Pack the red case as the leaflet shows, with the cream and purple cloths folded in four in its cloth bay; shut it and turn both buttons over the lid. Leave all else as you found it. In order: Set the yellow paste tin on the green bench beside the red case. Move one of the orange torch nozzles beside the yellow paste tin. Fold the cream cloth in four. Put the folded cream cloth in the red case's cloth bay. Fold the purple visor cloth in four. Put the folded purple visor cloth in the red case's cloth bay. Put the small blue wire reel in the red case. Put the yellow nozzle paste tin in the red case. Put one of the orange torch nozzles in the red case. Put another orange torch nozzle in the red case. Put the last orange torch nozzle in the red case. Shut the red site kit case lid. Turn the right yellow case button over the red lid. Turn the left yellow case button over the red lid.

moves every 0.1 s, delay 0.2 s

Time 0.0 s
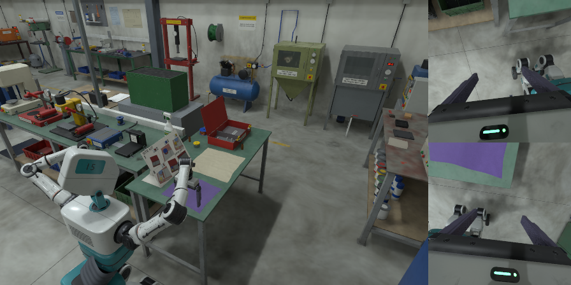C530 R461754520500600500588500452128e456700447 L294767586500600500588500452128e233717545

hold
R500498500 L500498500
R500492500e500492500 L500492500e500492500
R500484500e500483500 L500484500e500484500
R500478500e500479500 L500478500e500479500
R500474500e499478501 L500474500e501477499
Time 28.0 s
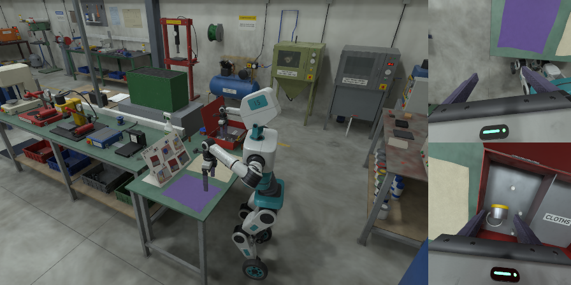C530 R521784772507600493539503592083e589722755 L491740545500600500528500596128e544689494

hold
R500502500
R501512499
R501522499
R501525499
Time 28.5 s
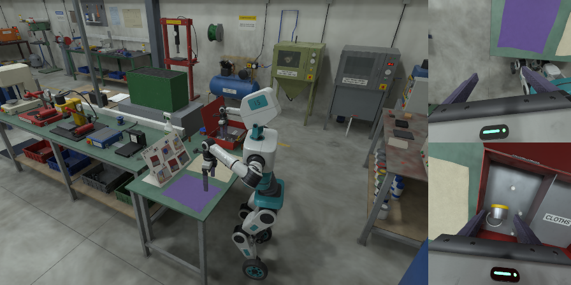C530 R521784772507600494539503592083e589722755 L491740545500600500528500596128e544689494

R501523499500499500500
R502521499
R502519499
R501512499
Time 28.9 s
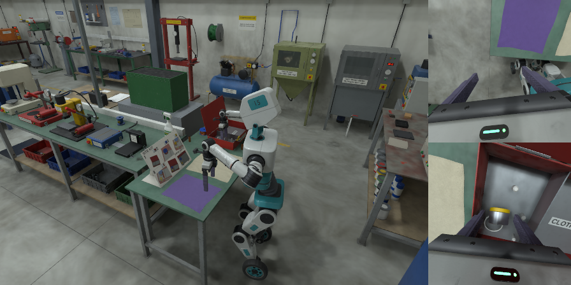C530 R522794771507600494539503592083e589724755 L491740545500600500528500596128e544689494

hold
hold
R500499500500500500460
R500499500500500500460
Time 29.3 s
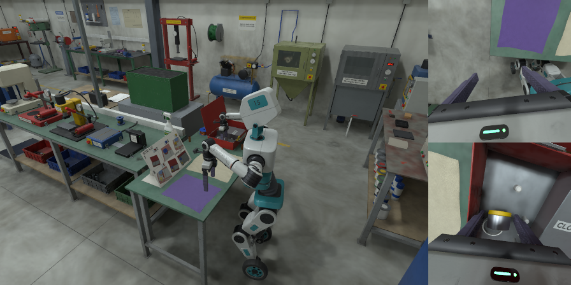C530 R522800771507600494538503592083e589725755 L491740545500600500528500596128e544689494

R500500500500500500460
R500500500
hold
R500500500500500500460
R500498500500500500490
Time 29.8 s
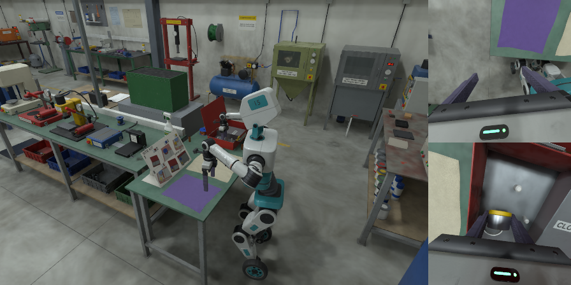C530 R522799771507600494538503592060e589725755 L491740545500600500528500596128e544689494

R500487500500500500490
R500474500500501500490e501492499
R500468500500502500500
R500466500501503501500
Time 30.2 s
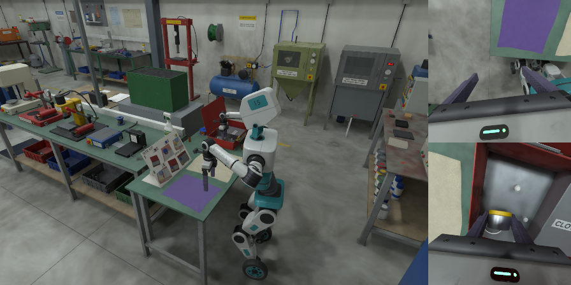C530 R522796771507600494538503592060e590725755 L491740545500600500528500596128e544689494

R501461501501508502500
R504457501502513502500
R512467501502516502500
R520481502503518502500
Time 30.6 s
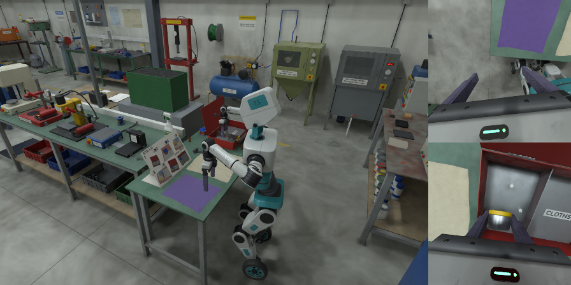C530 R523780771504600495547503588060e591722755 L491740545500600500528500596128e544689494

R526490504503518502500
R529493505503517502500
R530494504503517502500
R530494504503518502500
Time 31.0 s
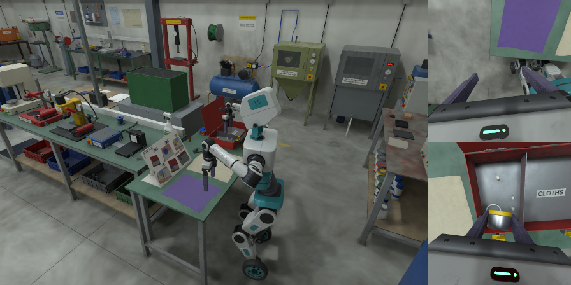C530 R532772773500600499568501573060e601722754 L491740545500600500528500596128e544689494

R530495505504518502500e529510493
R529495505504517502500e526512491
R530495504503517502500e523511491
R530494504503517502500e522509491
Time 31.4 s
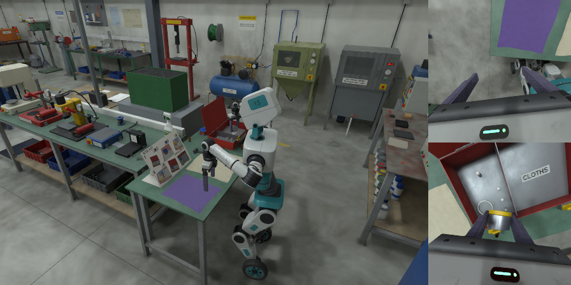C530 R545769775497600506585500552060e614725751 L491740545500600500528500596128e544689494

R529497504503518502500e522509490
R528500503503518501500e523506489
R526503503504517500500e521502489
R524507502504517500500e521500488
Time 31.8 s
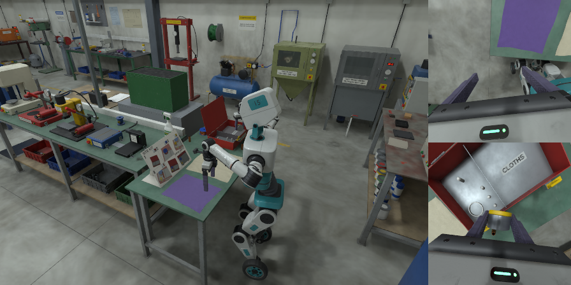C530 R558768776495599512596501527060e625730747 L491740545500600500528500596128e544689494

R522511501504517499500e521497488
R522512500504518499500e519494488
R522512499504518499500e518492488
R522512500504517499500e517490488
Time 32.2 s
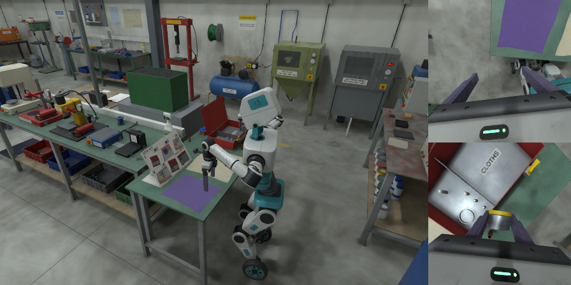C530 R570772777501598519600499497060e636730740 L491740545500600500528500596128e544689494

R522512500504517499500e516490488
R522511500504517500500
R522513500504517499500
R521516499504518499500
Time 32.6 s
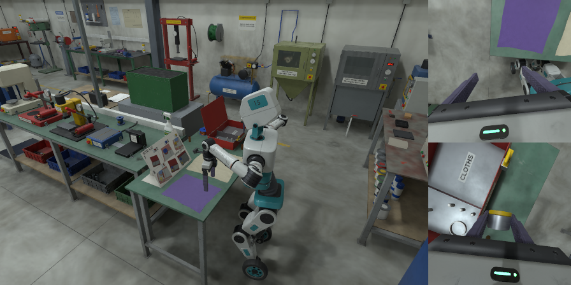C530 R578777777507597524597499474060e642726736 L491740545500600500528500596128e544689494

R517522500504518498500
R514528499503517498500
R510531499503515498500e498501502 Le501500500
R507530500503513499500
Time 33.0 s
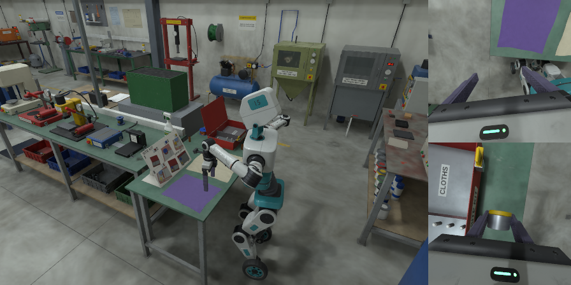C530 R587785777516595527586499449060e646725732 L491740545500600500528500596128e544689494

R503525500502508499500
R501519500501504499500
R500515499
R500513500
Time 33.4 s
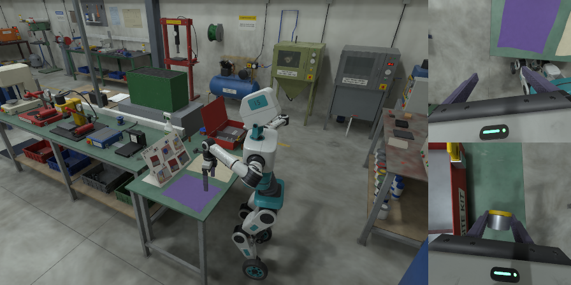C530 R589798776523594527577500436060e645725734 L491740545500600500528500596128e544689494

R500508500
R500502500500500501517
hold
hold
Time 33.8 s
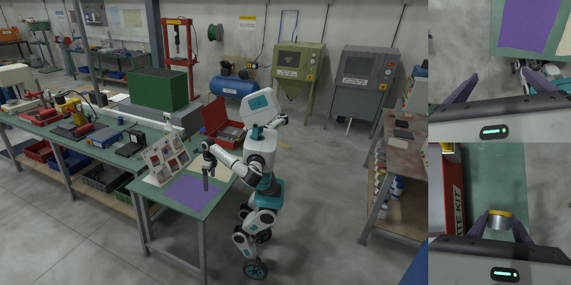C530 R589803777523594527576500435060e643724735 L491740545500600500528500596128e544689494

R500500499
hold
hold
R500500500499500500500
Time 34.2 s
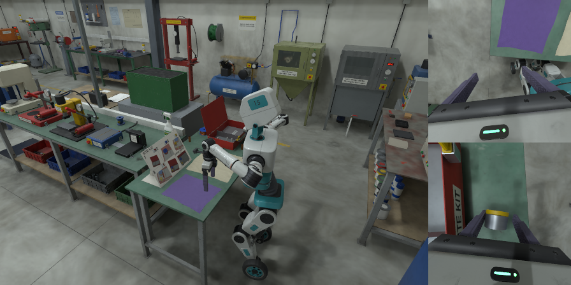C530 R589802776522594527576500435077e644724734 L491740545500600500528500596128e544689494

R500500500495500503500e504505497
R499500499492500507500
R499500499489500510500
R498500499487500511500
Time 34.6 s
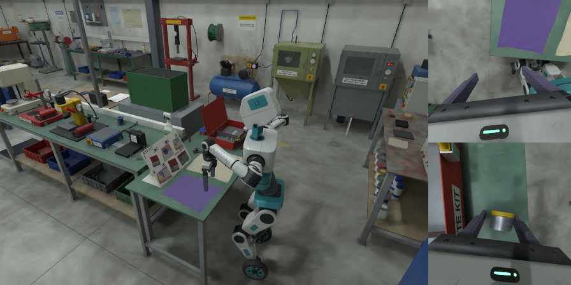C530 R589802776518596521576500435077e646726733 L491740545500600500528500596128e544689494

R498500498486500512500
R498500498486500512500e503510496
R498500498486500512500
R499500498486500512500
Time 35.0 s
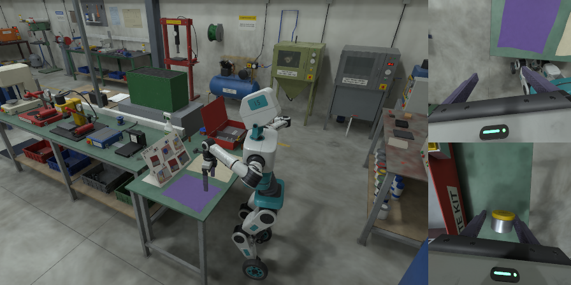C530 R589802775503600503576500435077e648727731 L491740545500600500528500596128e544689494

R499500498486500511500
R499500498486500511500
R498500498486500512500
R499499498486500512500e492511507
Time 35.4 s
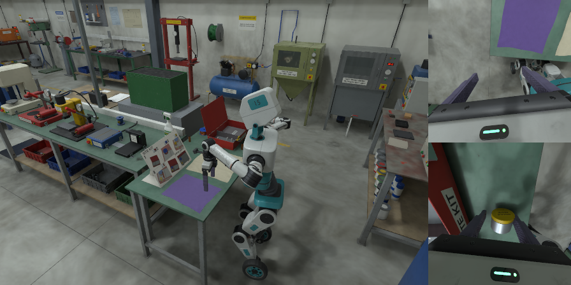C530 R588802775485597482576500435077e648731730 L491740545500600500528500596128e544689494

R498499499486500511500
R498499498486500511500
R499499498486500511500
R499499499487500511500
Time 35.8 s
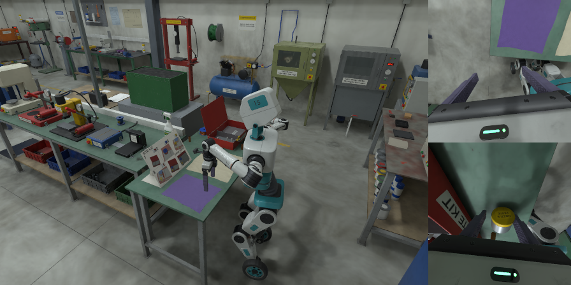C530 R587802774466585459576500435077e643735734 L491740545500600500528500596128e544689494

R499499499489500510500
R499499499491500507500
R500500500495500503500
R500500500
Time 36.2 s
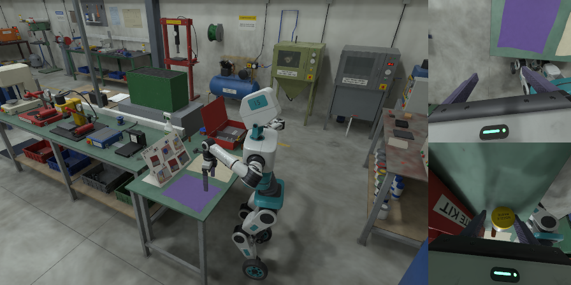C530 R587801773455572447576500435077e638737738 L491740545500600500528500596128e544689494

hold
hold
R500500500500500500460
R500500500500500500460
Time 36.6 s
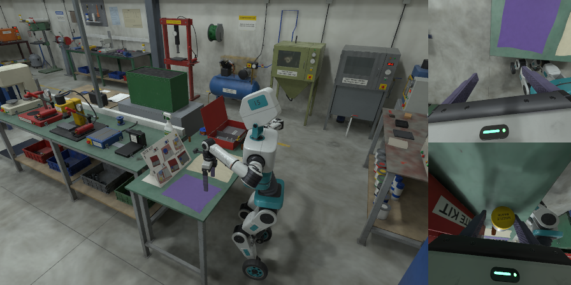C530 R587801773454569445576500436077e636738739 L491740545500600500528500596128e544689494

R500500500500500500460
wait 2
R500500500500500500460
R500499500501500500490
R501493502505499497490
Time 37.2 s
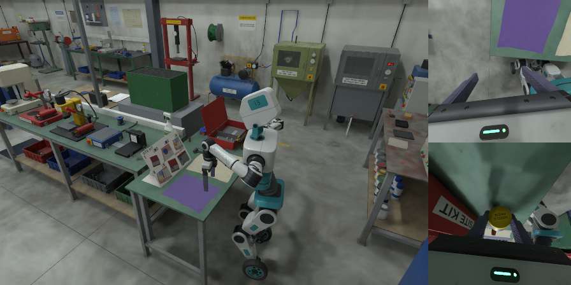C530 R587801773454570445576500435059e636738739 L491740545500600500528500596128e544689494

R503486504509499493490
R505487507512498490500e511492493
R506491510513497490500
R506494511514497490500
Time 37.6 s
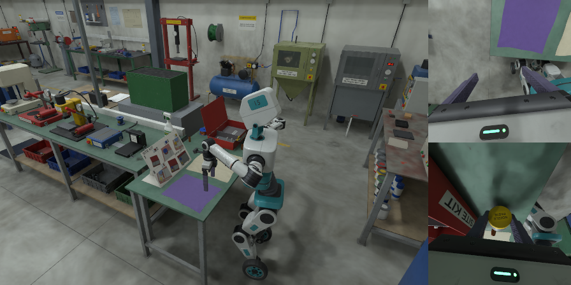C530 R588798775460578452577500436059e639736738 L491740545500600500528500596128e544689494

R507495511514498489500
R507497511514498489500
R506499511515497490500
R506500511515497490500e506496495
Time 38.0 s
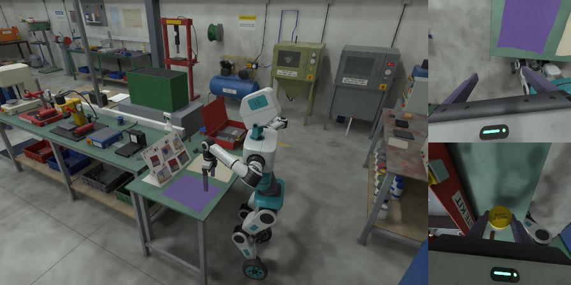C530 R591795779476592469580500440059e643732735 L491740545500600500528500596128e544689494

R506500510515497490500e505496496
R506500510515497490500e505494496
R506500510515497490500e505495495
R506499511515498490500
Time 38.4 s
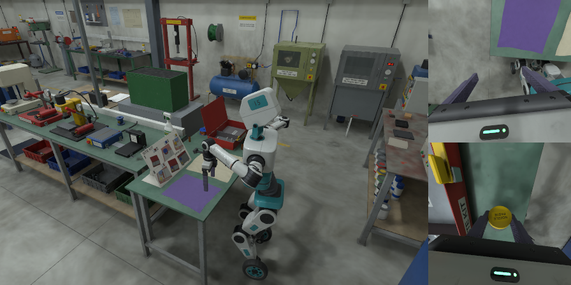C530 R593795784492599490582500443059e646729733 L491740545500600500528500596128e544689494

R505500511515498490500
R506500510515497490500
R506499510516497491500
R506500510516497492500e503497497
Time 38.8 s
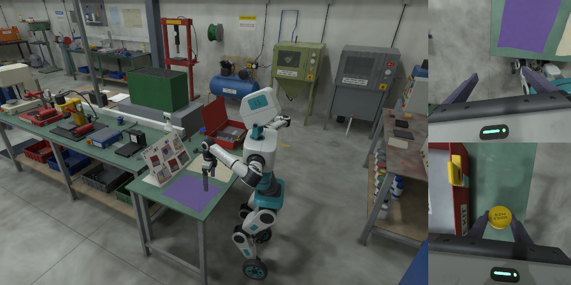C530 R596796789508599513585500447059e647726731 L491740545500600500528500596128e544689494

R505501510516497491500e501498499
R506503511516497491500e500496500
R506503510516497491500e499495501
R505503510515497492500
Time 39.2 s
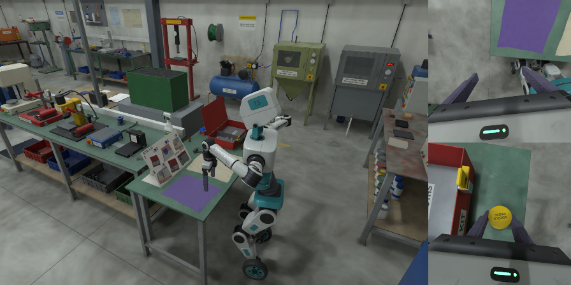C530 R598796793521591537587500451059e648724730 L491740545500600500528500596128e544689494

R504503509514498493500
R503505507511498494500
R502508504507499496500
R502510502
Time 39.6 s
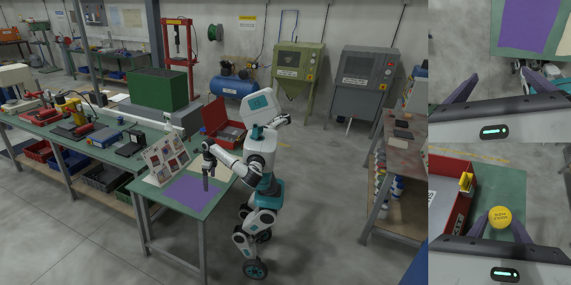C530 R601798797529577557589500454059e647722731 L491740545500600500528500596128e544689494

R501511500501500500500
R500507499
hold
hold
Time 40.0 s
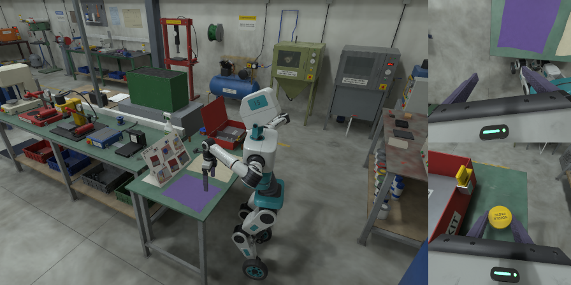C530 R601802798530573561589501455059e645722733 L491740545500600500528500596128e544689494

R500502500499500499510
hold
hold
hold
hold
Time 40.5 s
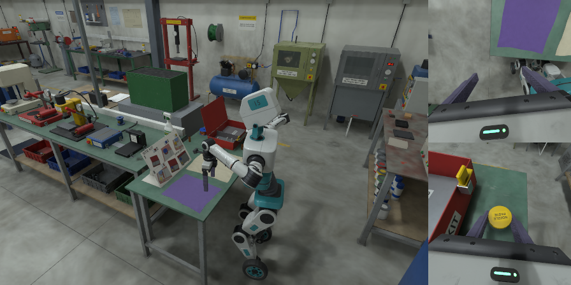C530 R601802798531573561589500455059e645722734 L491740544500600500528500596128e544689494

hold
R500498499
R500487500e506501495
R499474500499500501500e508500492
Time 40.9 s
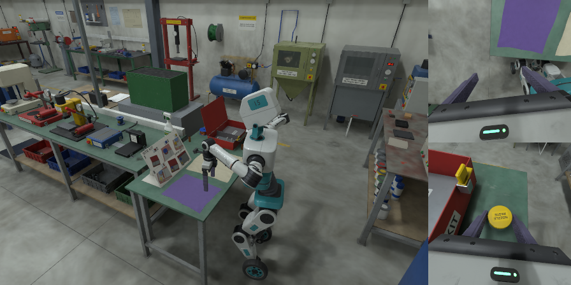C530 R601802798531573561589500455069e645722734 L491740545500600500528500596128e544689494

R491467497497502502500e505501496
R482466494495504504500
R470473491492507507500
R461482489489509509475
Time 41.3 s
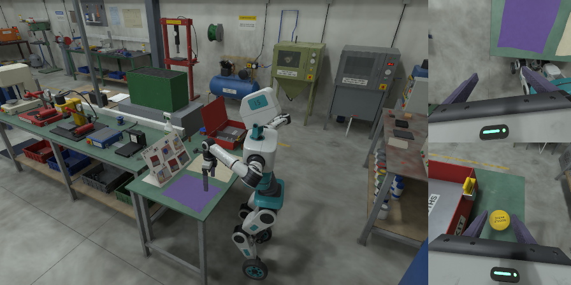C530 R600793798530575559589501454069e647722732 L491740545500600500528500596128e544689494

R456487488489509510500
R456488487490510511500e471507522
R456488486490511512500e471508519
R455489486491511512500
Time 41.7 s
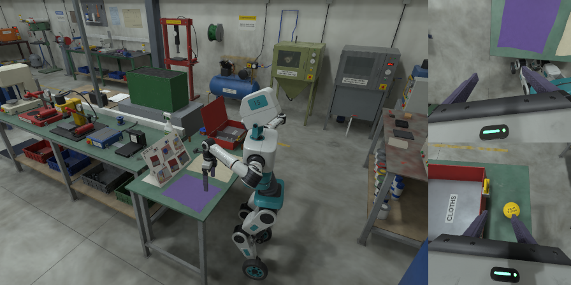C530 R584783793525586544582504443069e638724739 L491740545500600500528500596128e544689494

R454491486492511511500
R453492485492512511500
R451492484493514510500
R451493483493514510500
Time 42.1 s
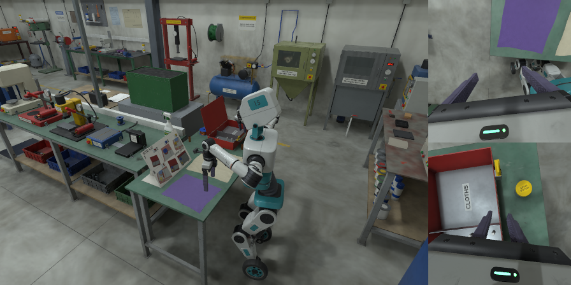C530 R564778787516595528570509429044e625726747 L491740545500600500528500596128e544689494

R450494482494514509500
R449494481495515509500
R449495481495516509500
R449496481495516508500
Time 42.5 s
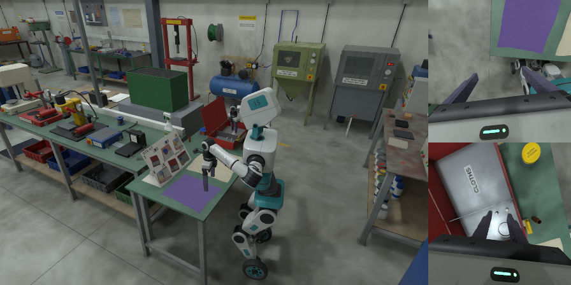C530 R542775780506599515552510415044e610725753 L491740545500600500528500596128e544689494

R448497480496516508500e465494501
R448497480496516508500
R448496481496516508500
R448498481497516507500
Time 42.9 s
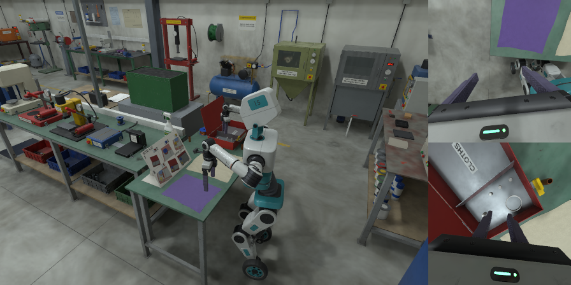C530 R519773771497600508528508404044e594723755 L491740545500600500528500596128e544689494

R449499482498516508500
R451500485498516509500
R453501488498516509500
R454501491499516510500
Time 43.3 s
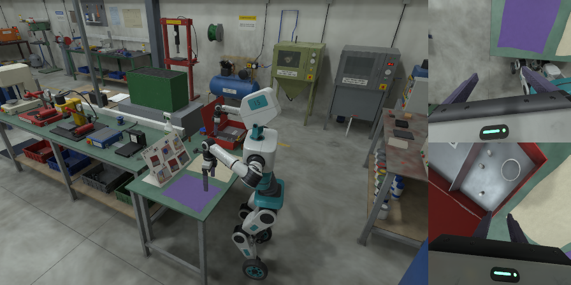C530 R497772763488599504503505400044e578722754 L491740545500600500528500596128e544689494

R456502493500516510500
R460503496501516510500
R463504500502515511500e487501495
R465505503503515511500e489499495
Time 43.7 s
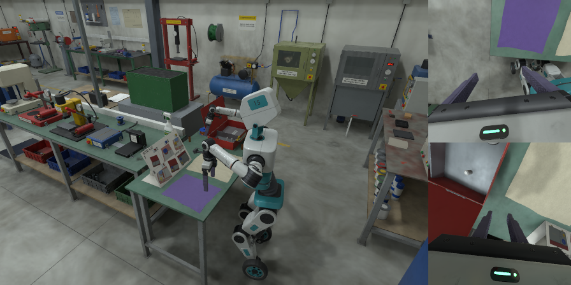C530 R476773759476597507478501402044e566722751 L491740545500600500528500596128e544689494

R468506506504515511500e488502495
R472507510505515511500
R476508514506514510500
R478509516507514510500
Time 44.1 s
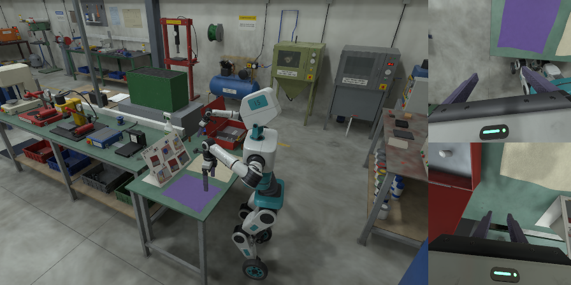C530 R461775760464592517456500410044e560723748 L491740545500600500528500596128e544689494

R479511517507514510500
R479512519508514510500
R478513520508514509500
R478515521508513508500
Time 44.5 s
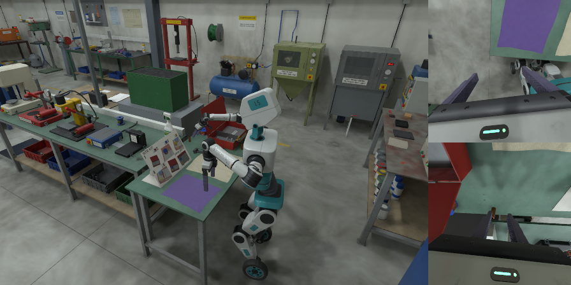C530 R451779767457584534437500422044e555726746 L491740545500600500528500596128e544689494

R480517521507511507500
R484517519505507505500
R491511512503503502500
hold
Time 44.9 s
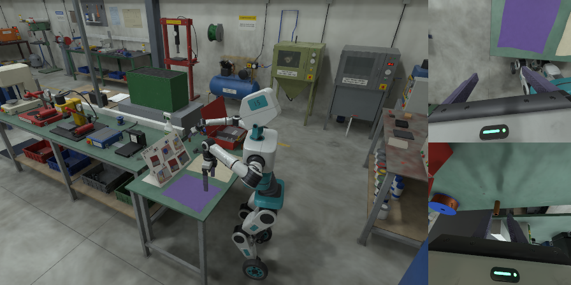C530 R442786776456574551423499436044e546730740 L491740545500600500528500596128e544689494

hold
hold
R499507508501501500500
R498514515
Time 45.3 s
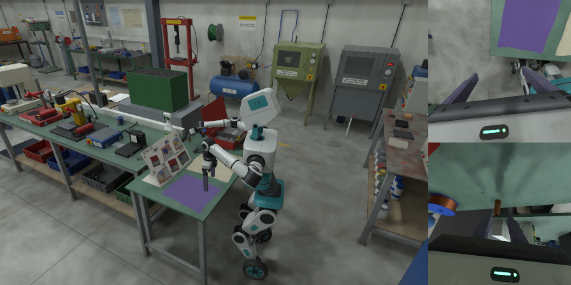C530 R439788779456572554422500438044e543732738 L491740545500600500528500596128e544689494

R496517515501501500500
R494514512
R492513511
R492512510
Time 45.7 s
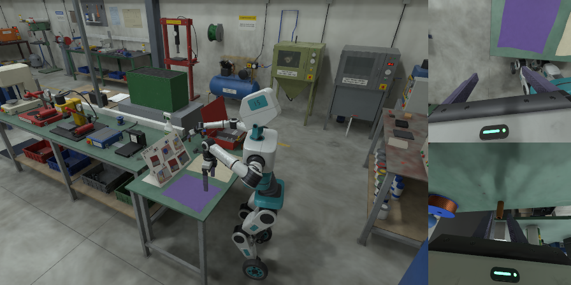C530 R438793784457571556421500439044e541735736 L491740545500600500528500596128e544689494

R495508506
R498502502
hold
R500500500500500500460
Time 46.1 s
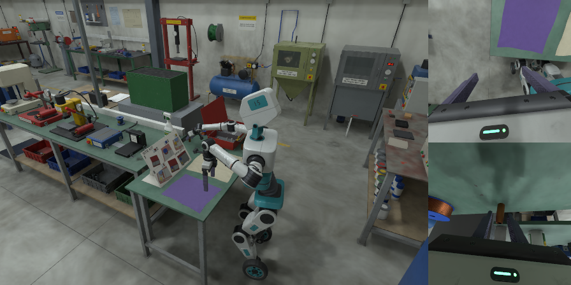C530 R435798787457571556421500439044e536738730 L491740545500600500528500596128e544689494

R500500500500500500460
R500500500500500500460
hold
R500500500500500500475
hold
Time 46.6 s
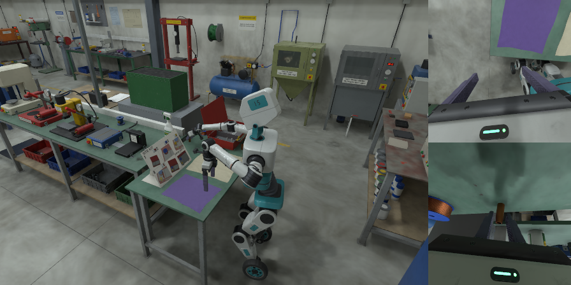C530 R435798787457571556421500439025e536738730 L491740545500600500528500596128e544689494

R500498499
R501486498500499500500
R503474495500498500500
R509473484500494500500
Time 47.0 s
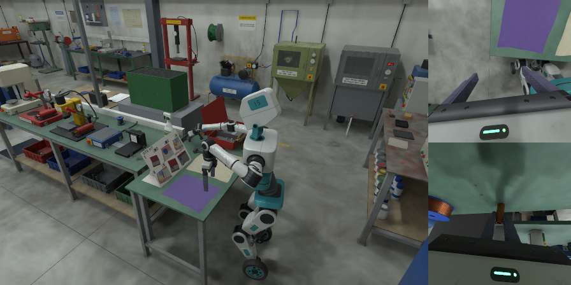C530 R435796787457571556421501439022e537737731 L491740545500600500528500596128e544689494

R514479473501491500500
R519482466501489500500
R524481460501486500500
R531480460501484500500
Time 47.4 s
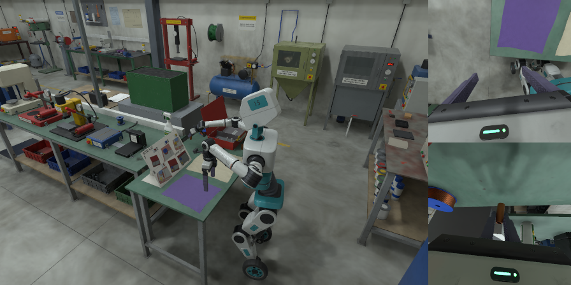C530 R440787779451570553427501431022e546732740 L491740545500600500528500596128e544689494

R539481468501484500500
R545482478501485500500e555490520
R549484488501485500500e561490516
R551486496500486501500
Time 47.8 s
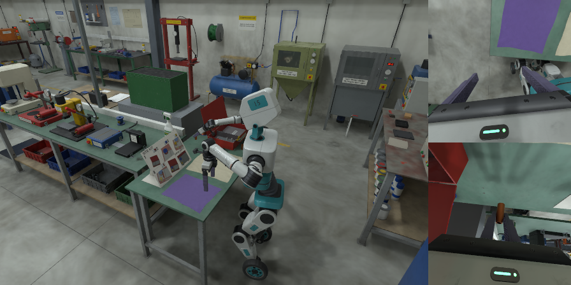C530 R455778764440568542445503417022e565729750 L491740545500600500528500596128e544689494

R552487501500487501500
R553488505500488501500
R552489508500489501500
R552490511500490501500
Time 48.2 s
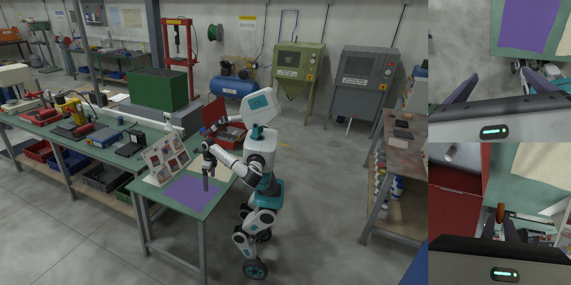C530 R477772762432566530463503407022e594726755 L491740545500600500528500596128e544689494

R552490513501490501500e561499482
R552491514501490501500e557502476
R553492514500490501500e552505473
R553493514499489501500
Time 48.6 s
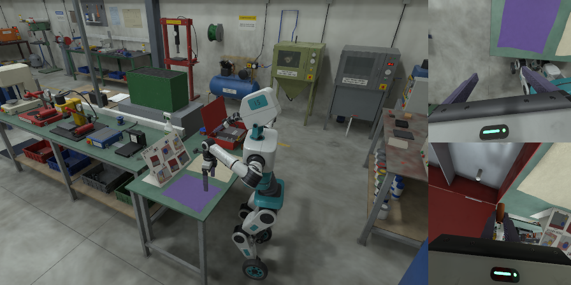C530 R503767767426565519479504402022e627725746 L491740545500600500528500596128e544689494

R553495513499489501500
R554496512500489501500
R555498510500489501500e525518475
R555501508500488500500e520519478
